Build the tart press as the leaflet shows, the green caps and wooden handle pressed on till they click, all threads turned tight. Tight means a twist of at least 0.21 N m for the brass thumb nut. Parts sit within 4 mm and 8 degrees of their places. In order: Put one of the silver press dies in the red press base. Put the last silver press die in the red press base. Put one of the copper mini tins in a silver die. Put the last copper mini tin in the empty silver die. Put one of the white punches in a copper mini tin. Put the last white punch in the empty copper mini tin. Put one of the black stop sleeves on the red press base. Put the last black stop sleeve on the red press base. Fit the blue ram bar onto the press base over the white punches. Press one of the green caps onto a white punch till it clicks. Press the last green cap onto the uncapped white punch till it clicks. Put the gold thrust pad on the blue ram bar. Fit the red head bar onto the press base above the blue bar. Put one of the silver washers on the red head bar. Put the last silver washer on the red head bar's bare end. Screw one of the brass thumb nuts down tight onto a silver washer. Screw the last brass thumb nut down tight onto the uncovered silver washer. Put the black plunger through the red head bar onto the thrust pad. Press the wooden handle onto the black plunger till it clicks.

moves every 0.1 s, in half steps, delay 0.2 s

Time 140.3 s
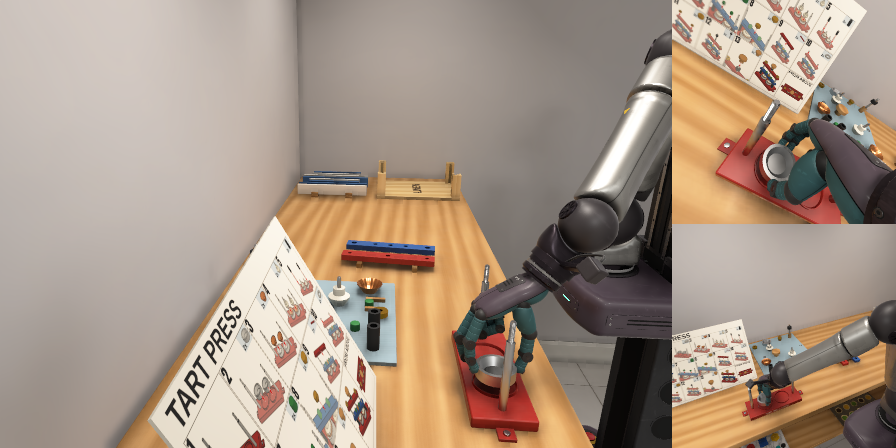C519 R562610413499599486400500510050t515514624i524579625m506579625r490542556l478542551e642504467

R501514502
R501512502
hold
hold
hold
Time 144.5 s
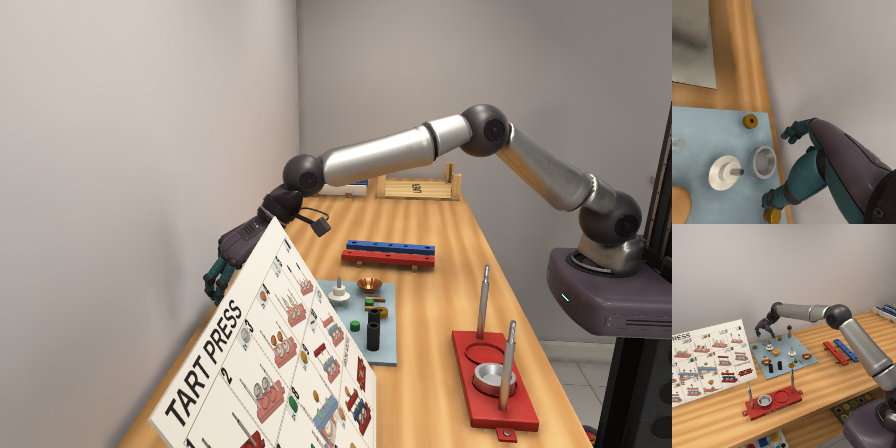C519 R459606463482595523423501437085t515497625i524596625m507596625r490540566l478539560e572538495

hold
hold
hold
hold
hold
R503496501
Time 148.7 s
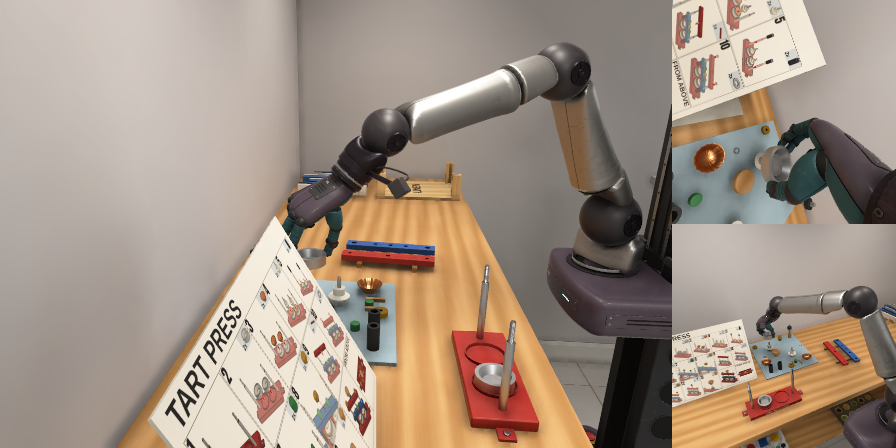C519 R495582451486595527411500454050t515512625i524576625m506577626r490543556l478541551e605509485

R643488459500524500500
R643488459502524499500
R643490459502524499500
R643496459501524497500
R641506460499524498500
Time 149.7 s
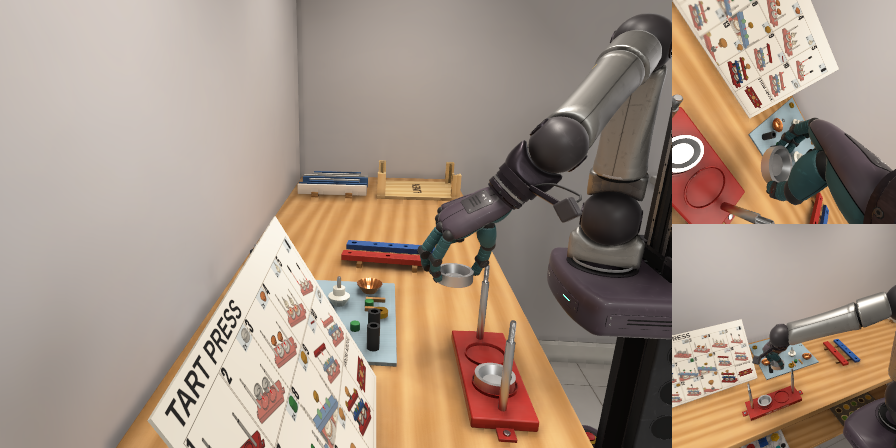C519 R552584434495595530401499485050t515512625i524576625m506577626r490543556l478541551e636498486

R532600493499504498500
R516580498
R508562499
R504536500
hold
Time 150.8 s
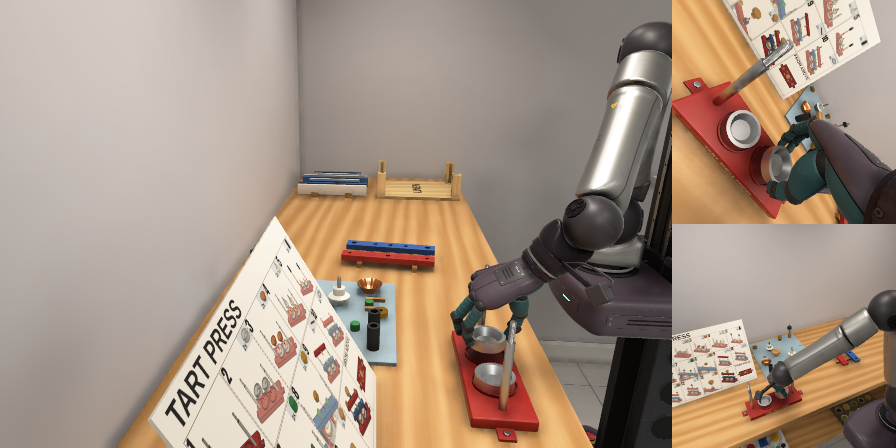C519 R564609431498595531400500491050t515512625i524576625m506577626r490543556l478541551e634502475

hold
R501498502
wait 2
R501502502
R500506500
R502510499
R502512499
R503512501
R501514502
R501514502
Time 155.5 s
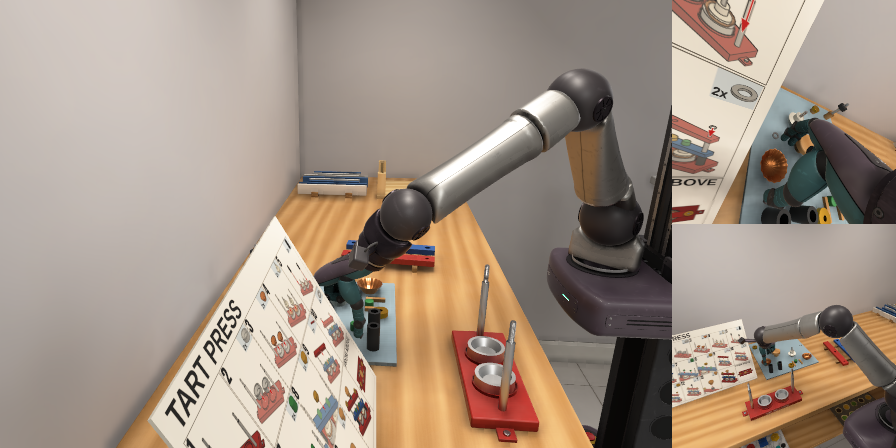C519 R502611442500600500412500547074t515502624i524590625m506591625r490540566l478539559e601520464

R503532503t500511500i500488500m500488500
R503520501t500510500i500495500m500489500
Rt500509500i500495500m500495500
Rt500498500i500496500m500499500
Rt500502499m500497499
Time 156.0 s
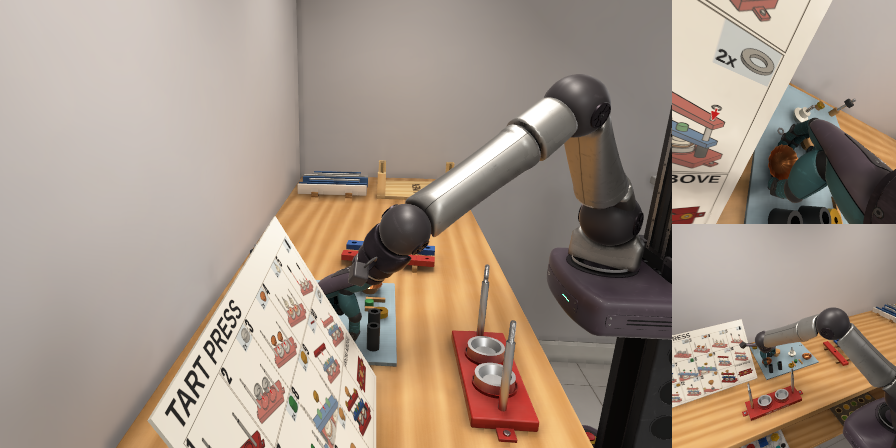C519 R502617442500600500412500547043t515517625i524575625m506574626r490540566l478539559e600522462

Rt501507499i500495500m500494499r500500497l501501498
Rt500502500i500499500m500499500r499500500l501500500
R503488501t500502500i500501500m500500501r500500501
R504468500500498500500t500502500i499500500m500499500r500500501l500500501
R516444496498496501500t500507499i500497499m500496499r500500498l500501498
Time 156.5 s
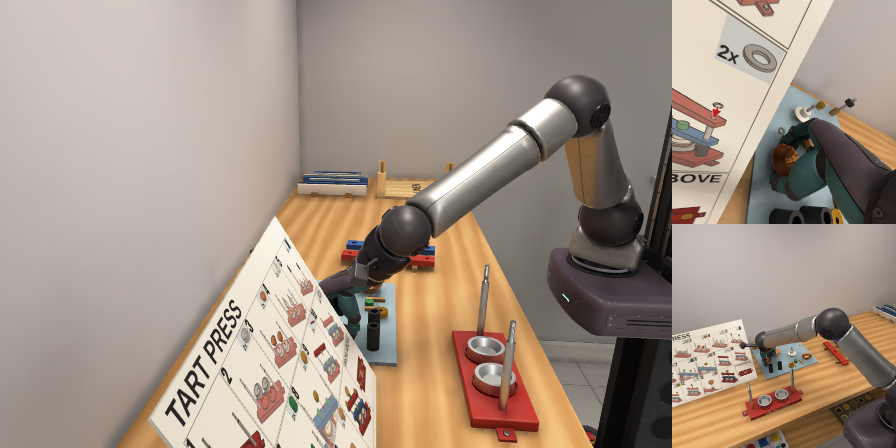C519 R502617442500600500412500547035t515521624i524570625m506571625r490540566l479539559e600522462

R531424487498494501500t500509498i500496499r500500497l501500497
R557422475500490500500t500505499i500496499m500497499r500500497l501500497
R582428462500486500500t500501500i500500501m500499500r500500497l500500498
R601446452500482500500t500498501i500502501m500501501r500500497l500500498
R614464447499478498500t500498501m500502501r500501498l500501498
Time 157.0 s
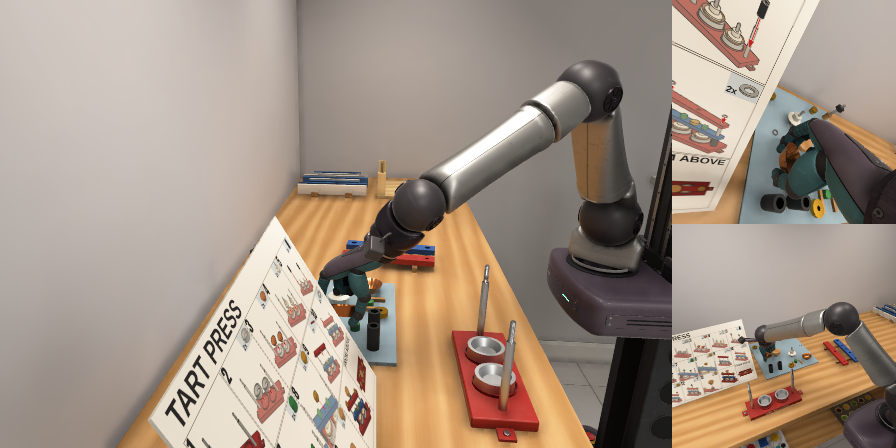C519 R510604438500600500409500542024t515529623i523567625m506568624r490540562l479539556e608515466

R620480445499478498500t500498501i500502500m500502500l500501499
R621492442500478500500t500498500r500501501l500500501
R623500441500478500500
R624504443500476500500r500500502l501499502
R620508445500476500500t500499500
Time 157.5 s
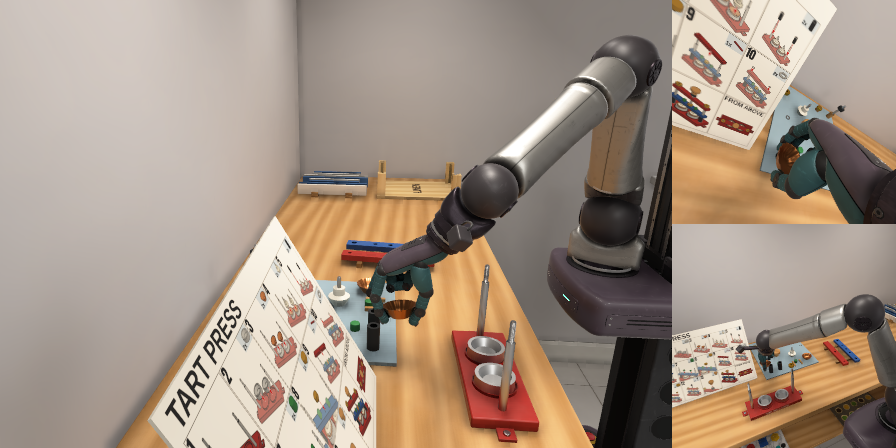C519 R531599428500600500404500530030t515526624i524570625m506570625r490541561l478540555e621508469

R616512446499478498500
R605518451499480498500r500500501l500500501
R591522459500484500500
R570526469500488500500
R547528479500492500500m500501500
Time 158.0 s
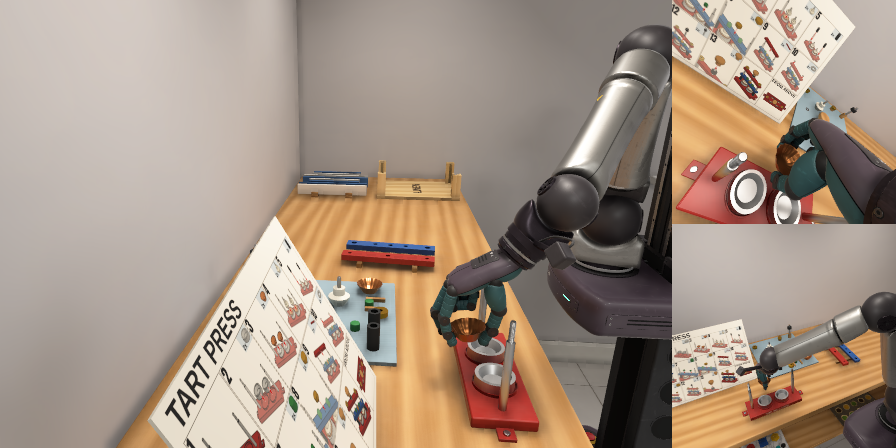C519 R556602415500600500401500513031t515525624i524570625m506570625r490541563l479539557e633503472

R528524489r500500501
Rt500499500
R506506500499498498500
hold
hold
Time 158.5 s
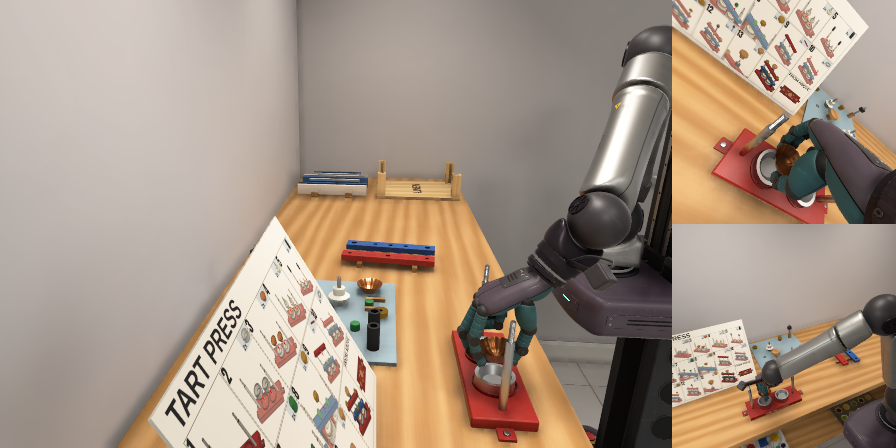C519 R562607412500600500400500510032t515524624i524570625m506571625r490541564l479539557e634504471

hold
Rl500500501
R502502504
R503506503
R506510504
R506512504
R506514504
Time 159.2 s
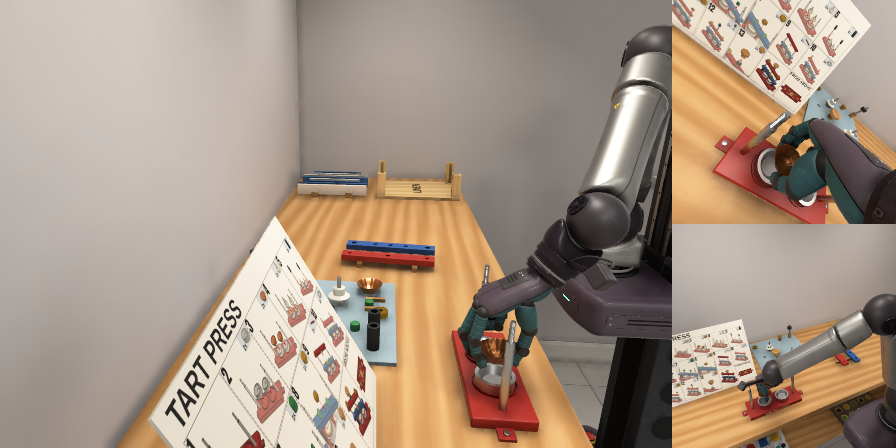C519 R563607412501600499400501509032t515524624i524570625m506571625r490541564l478539558e634504470

R503514503
R503512501
hold
hold
R501500502
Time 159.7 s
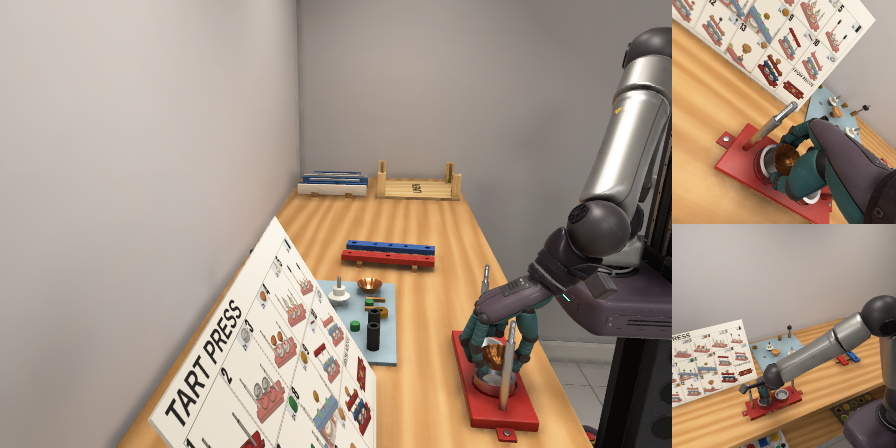C519 R563610413501600500400501509032t515524624i524570625m506571625r490541564l478539558e634504469

hold
hold
Rt500499500i500502500m500501500
R501496502t500492501i500508501m500508501
Rt500482501i500517501m500517501r500499501l500500501
Rt500480500i500519500m500519500
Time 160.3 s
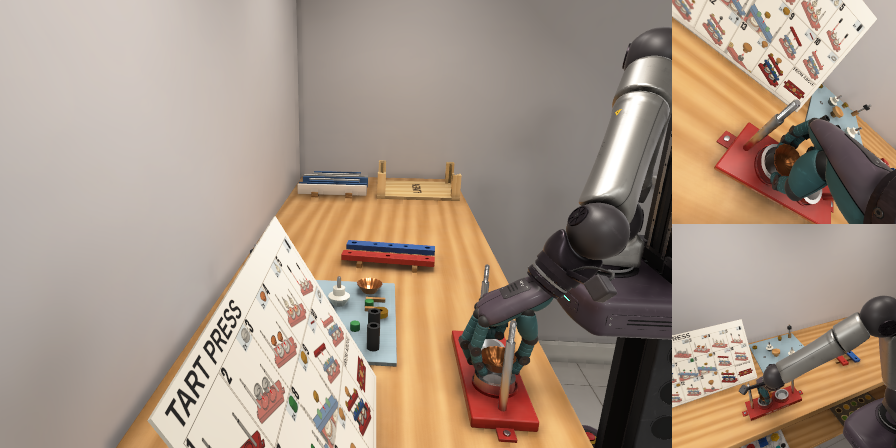C519 R563611413501600500400501509034t515523624i524571625m506572625r490541564l478539558e634504469

R501496502r500500502
R501494502i500506499
R503492501t500497500
R501486502
R500474504
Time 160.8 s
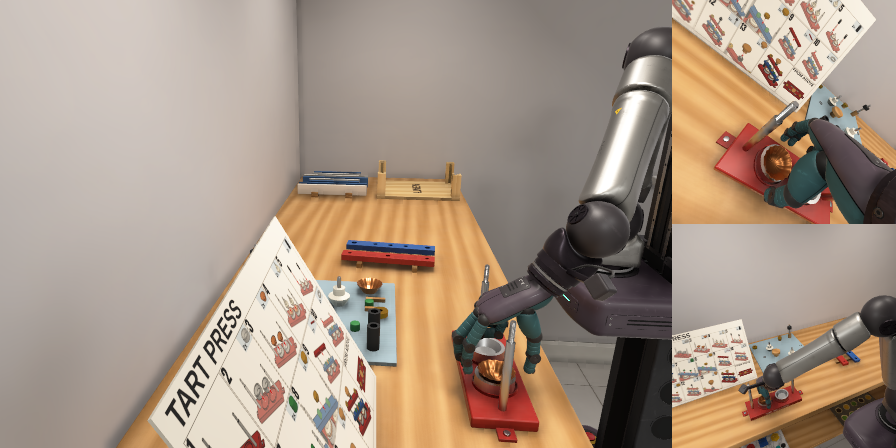C519 R563610413501600500400501509076t515502624i524592625m506592625r490540566l478539559e634504469

R494458507
R480442519502500499500
R460434534504500500500
R434444555506500500500
R414462574509500501500
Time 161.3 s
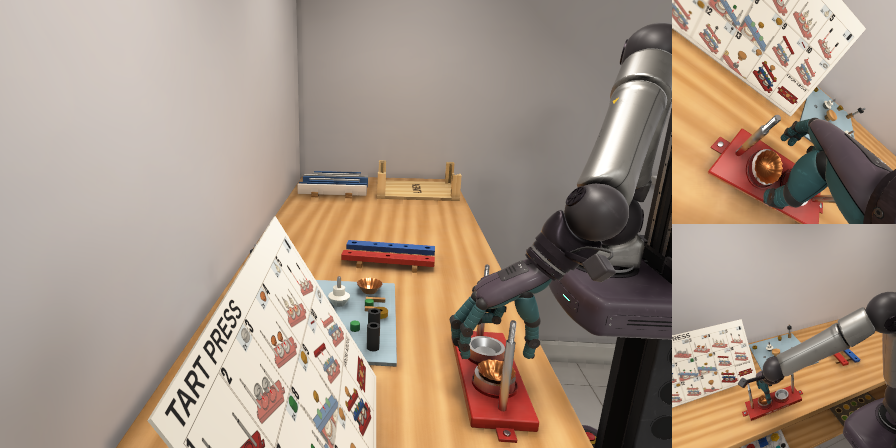C519 R560601415501600500400501509076t515501624i524592625m506592625r490541566l478539559e634502474

R404480593511500500500
R407492607511500500500
R419498619513500499500
R428500626513500499500
R439500631513500499500
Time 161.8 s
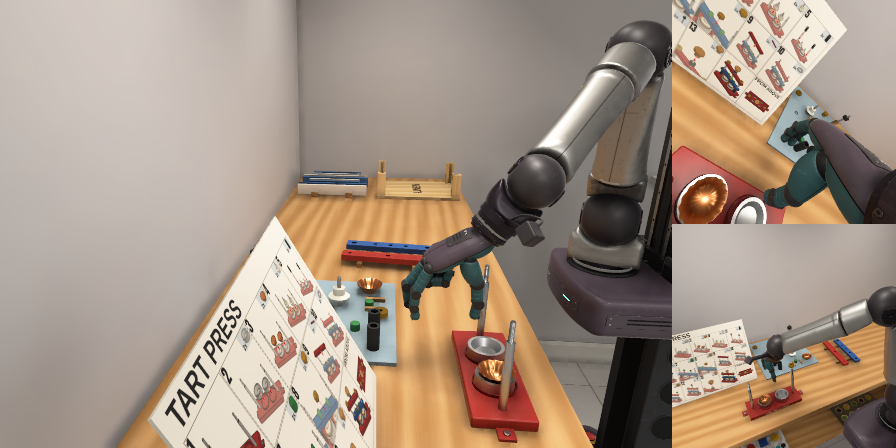C519 R542597433501600508400500509076t515501624i524592625m506592625r490541566l478539559e630501479

R447500634511500500500
R455502639513500499500
R458500640513500499500
R460502640513500499500
R460502640511500500500
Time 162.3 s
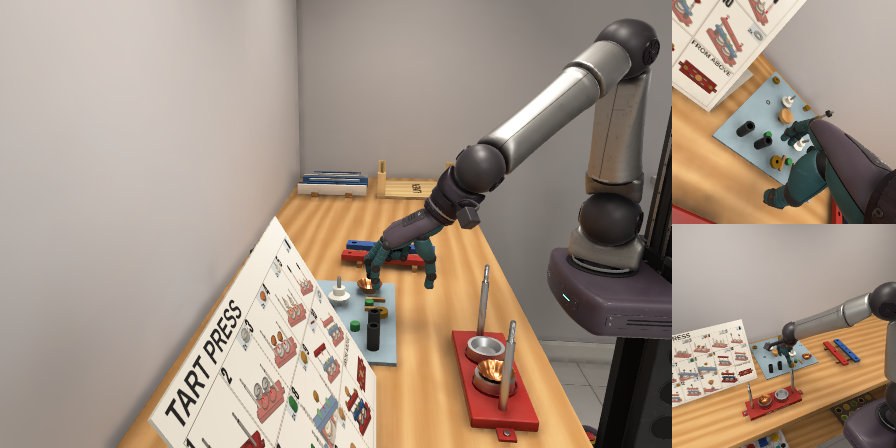C519 R532597458502599515400501509076t515501624i524592625m506592625r490541566l478539559e627501484

R462512634512500502500
R465524627512500502500
R473542604509500501500
R480554577506500500500
R489558548
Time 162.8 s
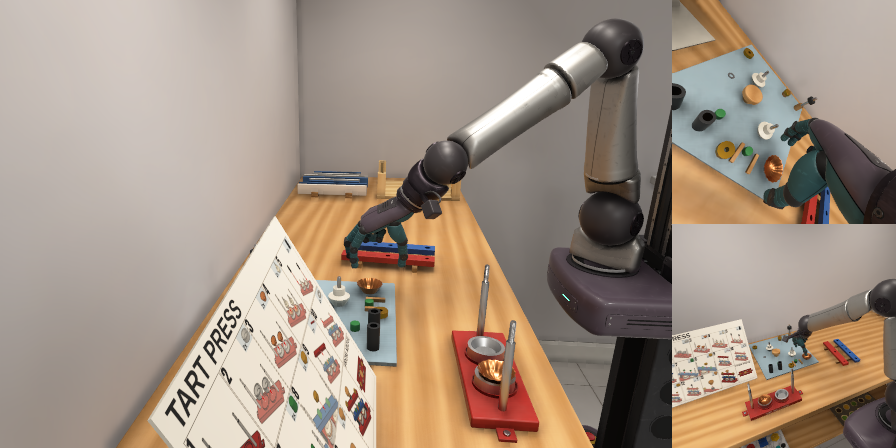C519 R523600486502597523400500509076t515501624i524592625m506592625r490541566l478539559e624500488

R495550526
R500532511
R502516504
hold
hold
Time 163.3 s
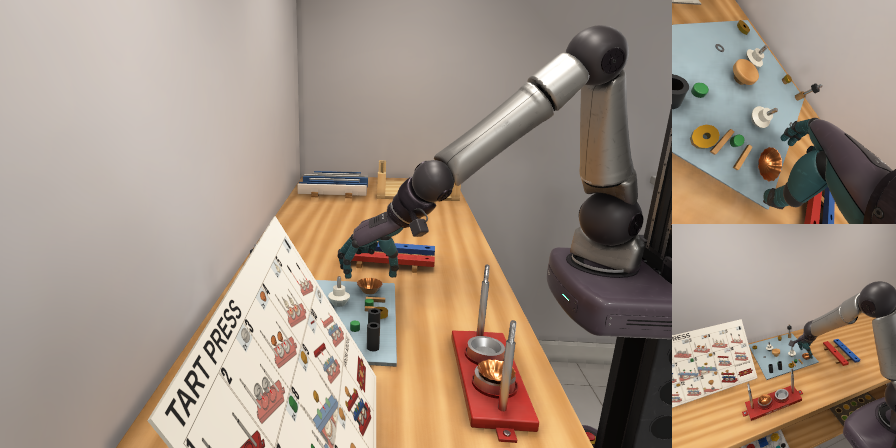C519 R521610494503597525400500509076t515501624i524592625m506592625r490541566l478539559e616503485

hold
R503514501t500506500i500494500m500494500
R503528501t500512500i500488500m500488500
R503536503t500512500i500488500m500488500
R503532501t500511500i500488500m500488500
R503522503t500510500i500490500m500490500
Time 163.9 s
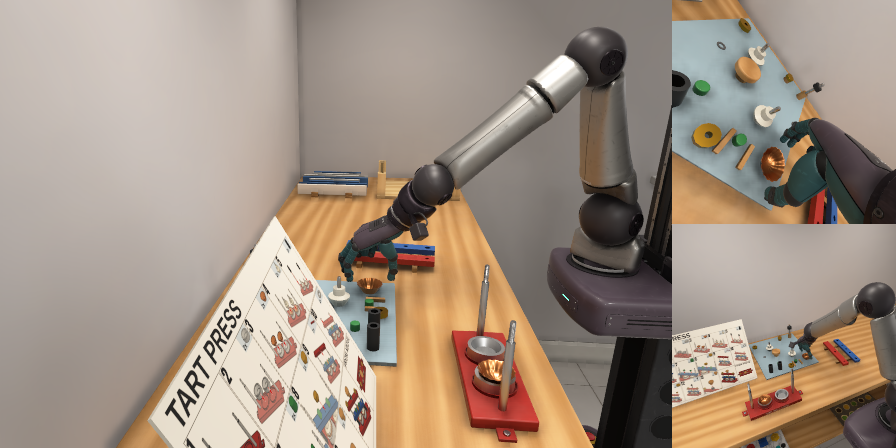C519 R521612494503597525400500509065t515506624i524586625m506586625r490541566l478539559e615504484

Rt500509500i500495500m500495500
Rt500499500m500499500
Rt501502499i500498499m500497499r500500498l501500499
Rt501506498i500495499m500495498r500500497l501500497
Rt501511498i499493499m500493498
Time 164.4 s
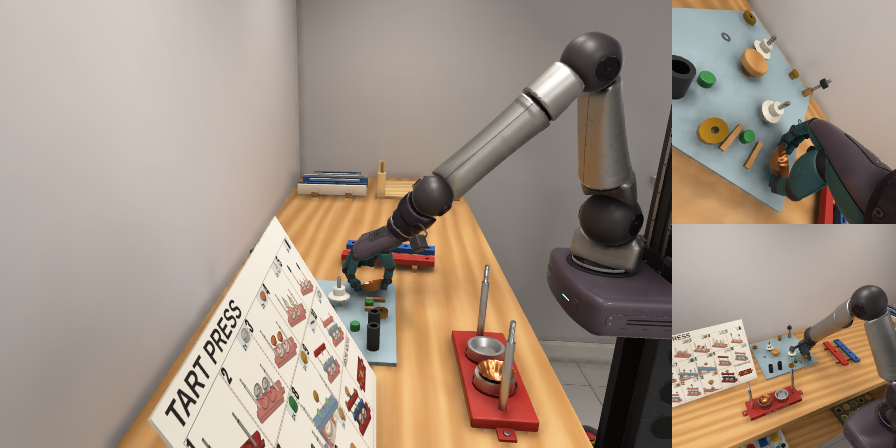C519 R521617494502597525400500509041t515518625i524573625m506574625r490541566l478539559e613506481

R502486499r500500497l501500497
R503464497t500507500m500496500r500500497
R505438481t500504500l500500498
R509418459501498502500t499494502i501505501m500505502r500500502l499501503
R513420432502496499500r500499503
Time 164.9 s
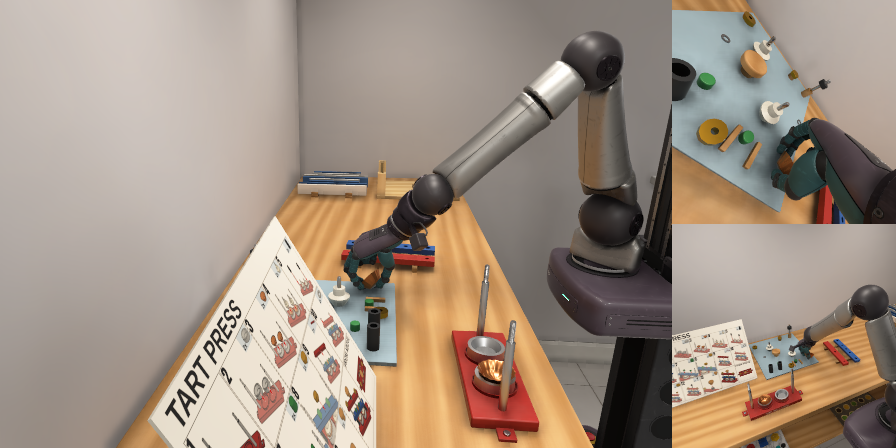C519 R521614493502597525400500509022t516529623i523566624m506566624r491540562l479539555e615504484

R512442439
R508470462500498500500m500501500r500500502l500500501
Rr499501502l501499501
hold
hold
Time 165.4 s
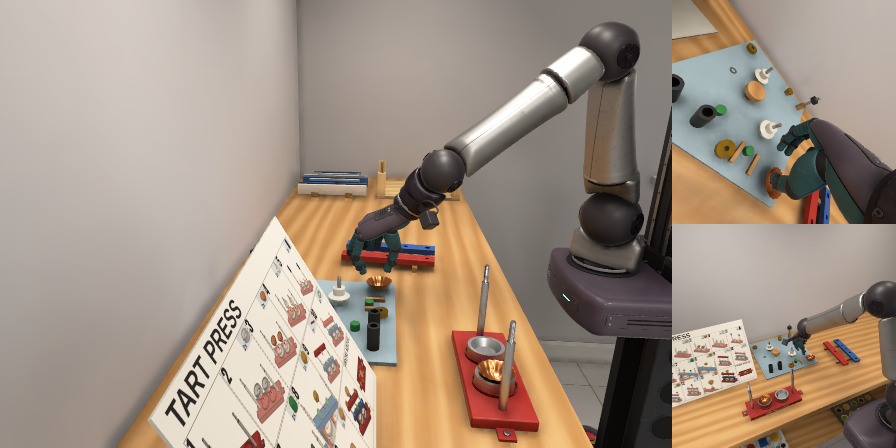C519 R523602483502597526400500507034t515523625i524571625m506571625r491540565l478540558e622502486

R508510519t500498500i500502500m500502500
R512522536500502500500t500486500i500514500m500514500
R516532556t500479500i500521500m500521500
R519538562500504500500
R516534556
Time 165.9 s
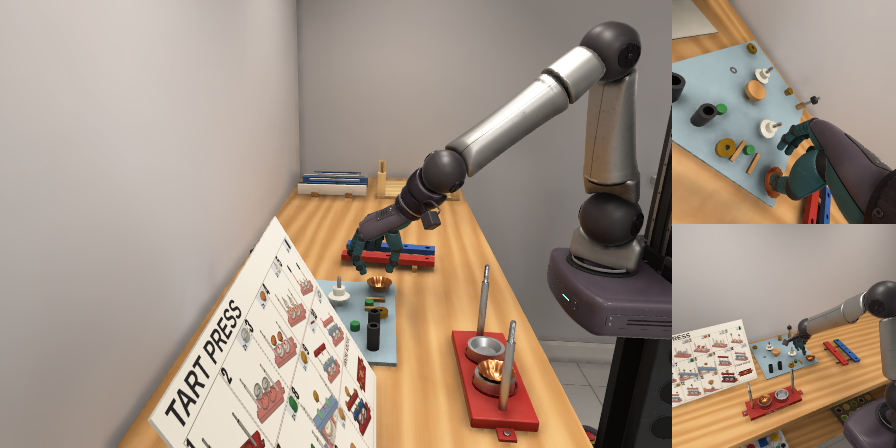C519 R524604486502597526400500508050t515515625i524579625m506580625r490540566l479539559e622502486

R516528543
R511516528
hold
hold
hold
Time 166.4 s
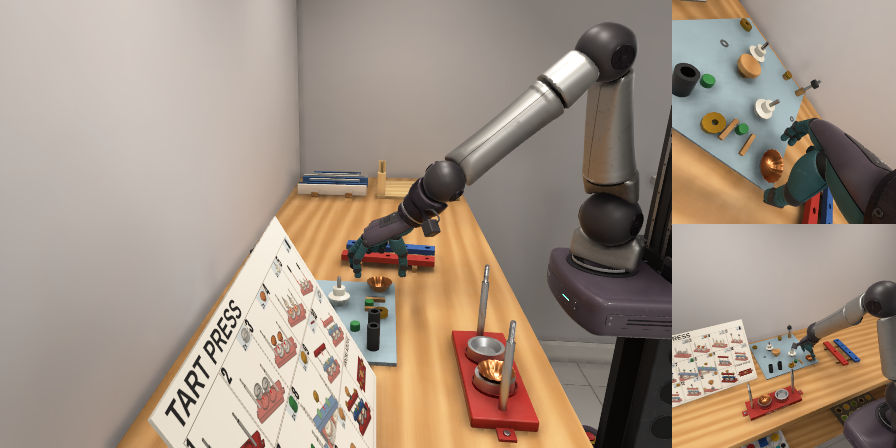C519 R526610495502597526400500509076t515501625i524592625m506592625r490540566l479539559e620502486

hold
R501514502t500511500i500487500m500488500
R501528502
R501536502t500510500i500488500m500488500
R503534503t500509500i500489500m500488500
R503522501t500509500i500495500m500495500
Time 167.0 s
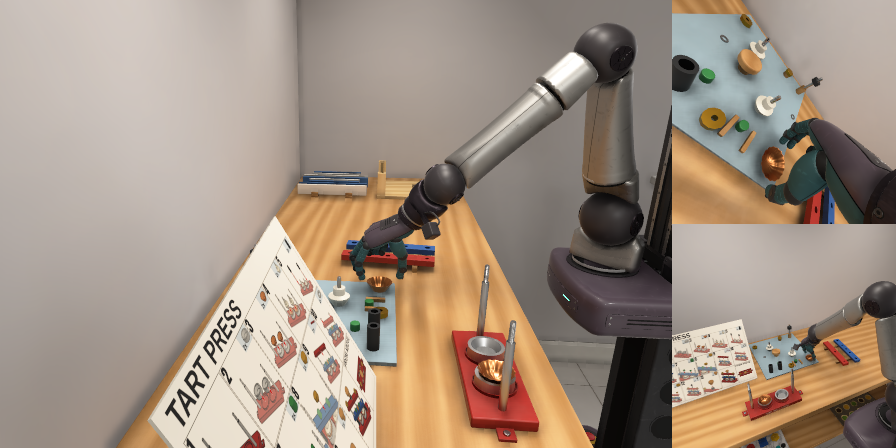C519 R526613496502597526400500509056t515510625i524580625m506582625r490540566l479539559e618503484

Rt500497500i499500500
Rt501502499i500497499m500497499
Rt501507499i500494500m500494499r500500497l500500498
Rt501513498i500492499m500493498
Rt500505500i500500501m500499500r500500501l500500501
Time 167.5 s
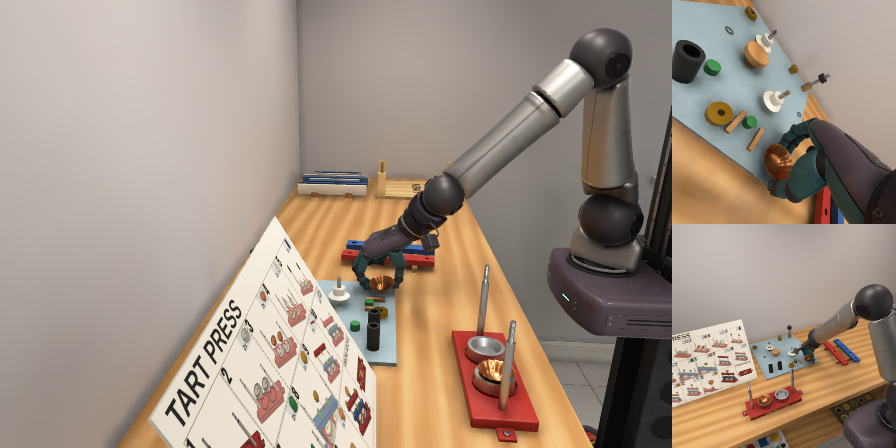C519 R526617496502597526400500509043t515516624i524573625m506573625r490540566l479539559e617504481

R503494501i500499500m500500501r500500502
R503490503t500503500i500497500m500499501r500501500l501500500
R502482504t500508499i499495499m500496500r500500497l501500497
R501478502t500505499i500498499m500498499r500500497
R501474502i500496499m500497499r500500497l500500497
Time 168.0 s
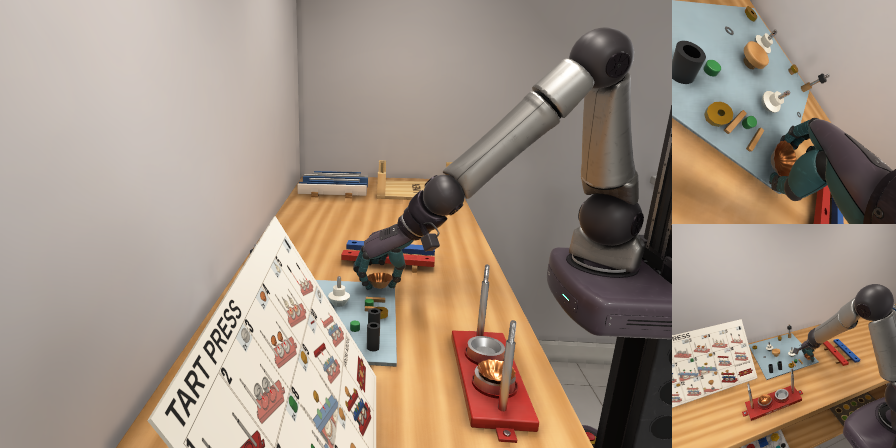C519 R526616496502597526400500509032t515523624i524569625m506570625r490540565l479539559e617504482

R503474501t500502500i500497500m500498500r500500497
R503478501t500501500m500499500r500501498l500501498
Rt500501500l500501499
Rt501501500i500498500m500501500r500501500l500500501
Rt501501500r500500501
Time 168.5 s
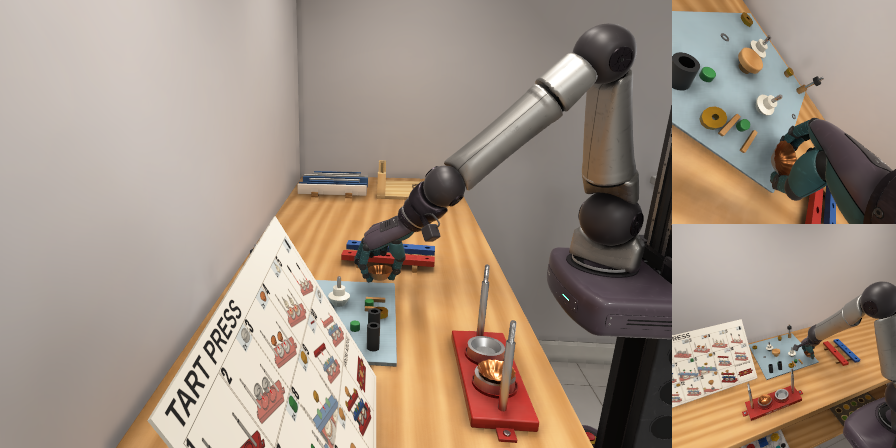C519 R526612496502597526400500509029t515524624i524569625m506567625r490540561l479540555e620502485

Rr500500502
Rt500501500l501500501
R503494501r500500502l501500501
R504476498i499499499l500500501
R503456490t500501500i499499500
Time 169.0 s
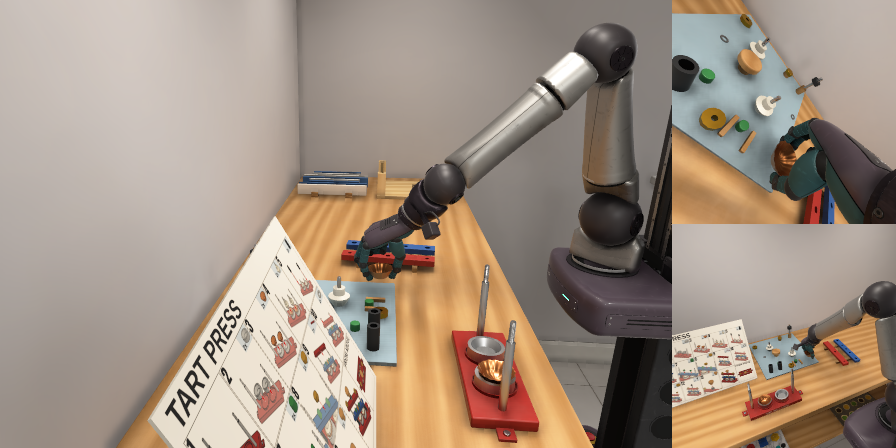C519 R526611496502597526400500509031t515523624i524569626m506568625r490541562l479540556e620502485

R505440464500498500500l500500501
R507436437500496500500
R510448403500494500500
R512468381500492500500
R515484367500492500500r500500501
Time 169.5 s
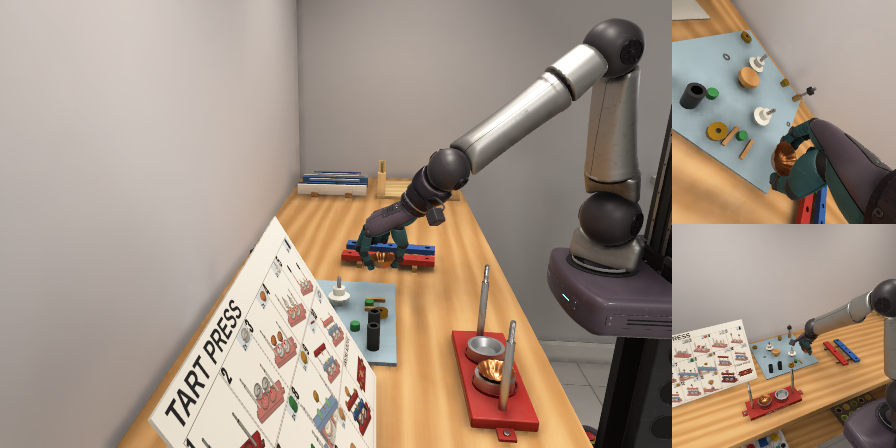C519 R527601487502597526400500507031t515523624i523569626m506568625r490541563l478540558e626500488

R517496361499492498500
R521500360499492498500
R526502362500492500500
R538502366498490501500
R553502370498490501500
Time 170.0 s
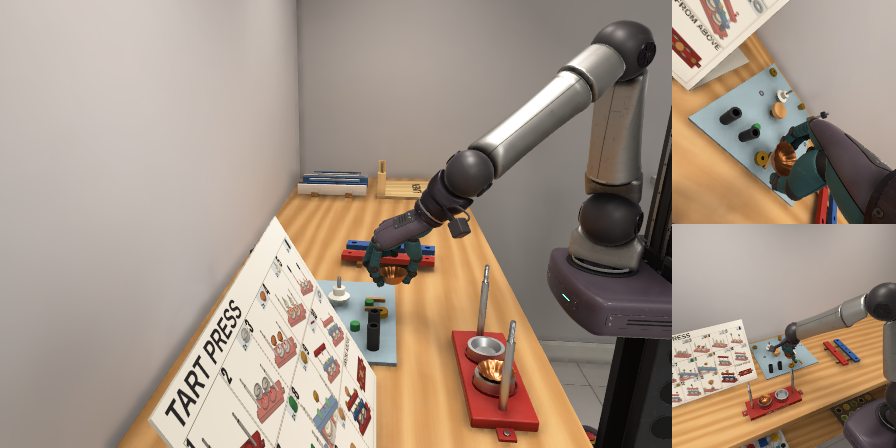C519 R530600461501597526400500502031t515523624i523569626m506568625r490541564l478540558e625501483

R577502387498490501500
R597502404500492500500
R614502430500492500500
R619506454500494500500
R612514472500494500500
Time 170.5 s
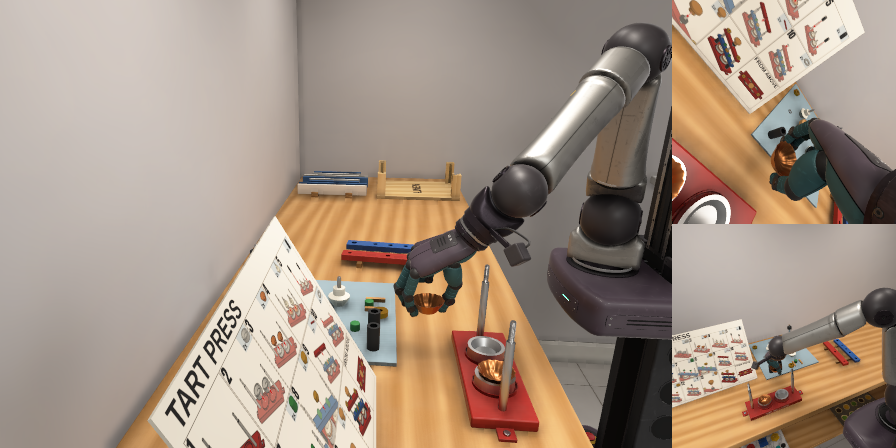C519 R543600437499597526400500496031t515523624i523569626m506568625r490541564l478540558e628503476

R594522481
R566530488499496498500
R543532493
R521524498
hold
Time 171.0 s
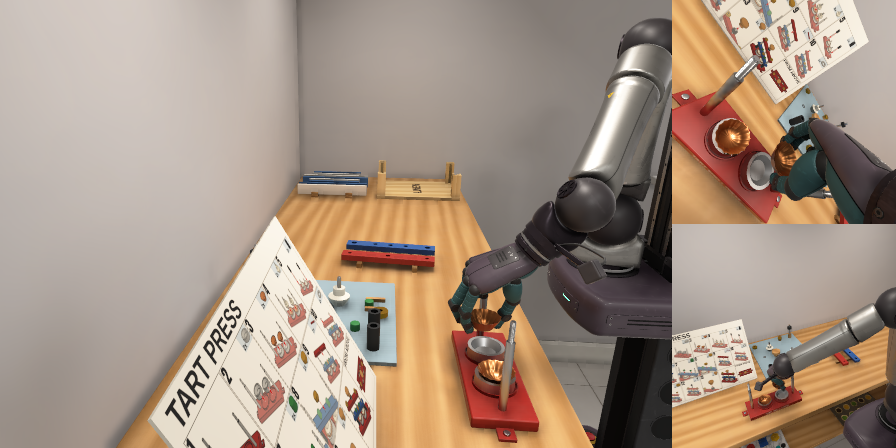C519 R562604431498597526400500492031t515523624i523569626m506568625r490541564l478540558e636501478

hold
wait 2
R502502504
R504506505
R505510507
R504512505
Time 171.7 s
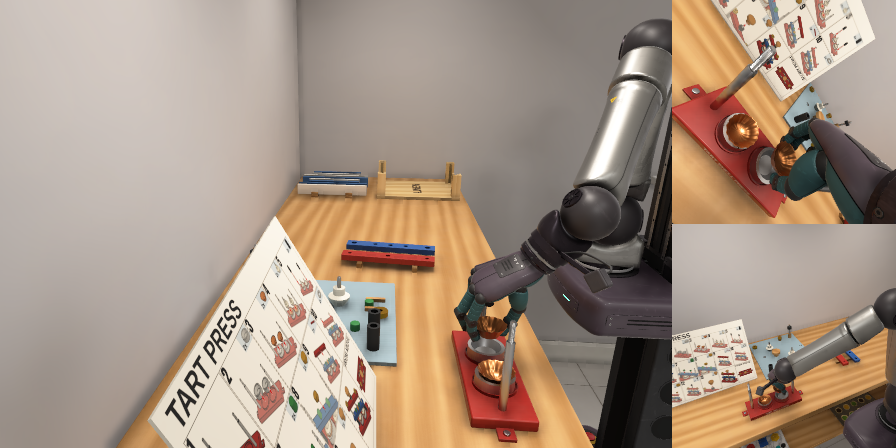C519 R564607431498597525400500492031t515523624i523569626m506568625r490541564l478540558e636501477

R502512504
R501512502
R501510502
hold
hold
